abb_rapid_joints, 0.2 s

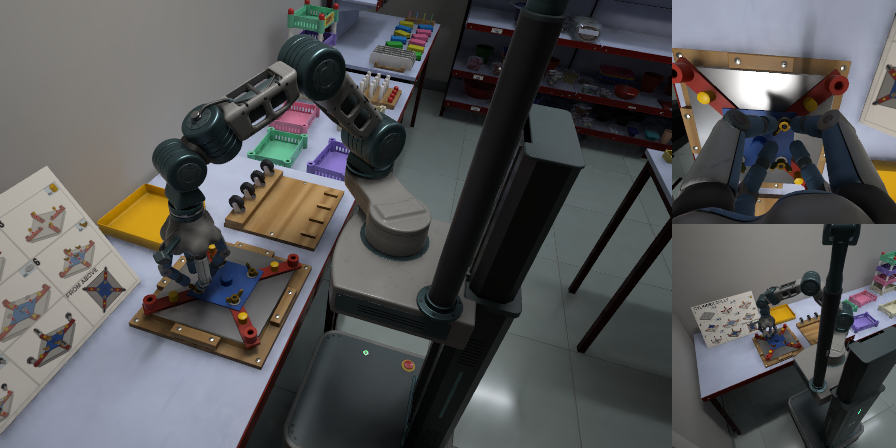R joints 51 -106 37 85 -1 58 97, 420 239 79, 0 0 -100, 75 -66 0, 30, tips 0 -24 157, 24 0 157, 0 24 158, -25 0 157. Torso joints 593. Base. Camera 24 777 754, 17 -75 -63, -95 -29 9
MoveAbsJ [51.2,-106.1,36.9,85.0,-0.5,57.9,96.8], vmax, fine, tool0;
g_MoveTo 29.8;
Set_thumb [0.0,-24.5,157.4];
Set_index [24.4,0.0,157.5];
Set_middle [0.0,24.4,157.6];
Set_ring [-24.7,0.0,157.0];
Set_torso [593.4];
Set_base [0.0,0.0,0.0];

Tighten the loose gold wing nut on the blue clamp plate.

MoveAbsJ [51.3,-106.2,37.1,84.8,-0.6,58.1,75.3], vmax, fine, tool0;
g_MoveTo 30.5;
Set_thumb [0.0,-24.9,157.5];
Set_index [25.2,0.0,157.6];
Set_middle [0.0,24.9,157.6];
Set_ring [-25.3,0.0,157.0];
